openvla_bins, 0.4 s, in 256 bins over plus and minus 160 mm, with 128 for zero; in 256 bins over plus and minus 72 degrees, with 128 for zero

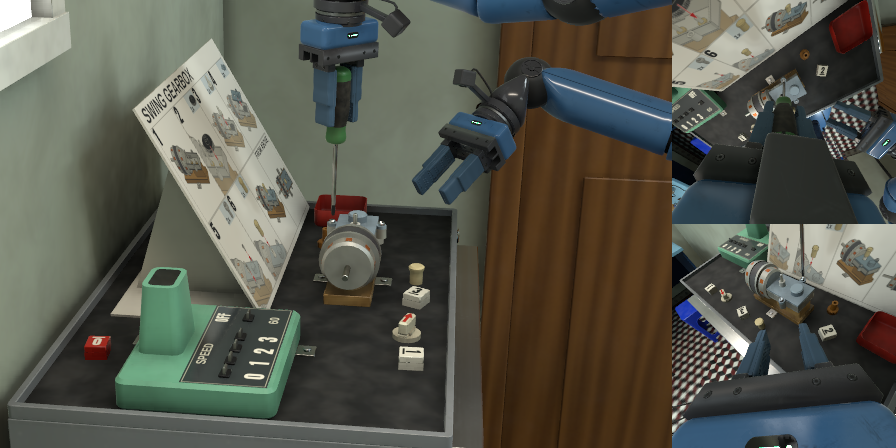R 139 -51 1561, -65 69 -32, -65 -28 71, 42. L 1 -144 1464, -3 93 36, 75 -21 62, 30. Base. Camera 596, 2 -94 -35

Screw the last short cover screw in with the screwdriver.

128 128 128 128 128 128 115 141 122 125 127 115 122 0 128 128 128
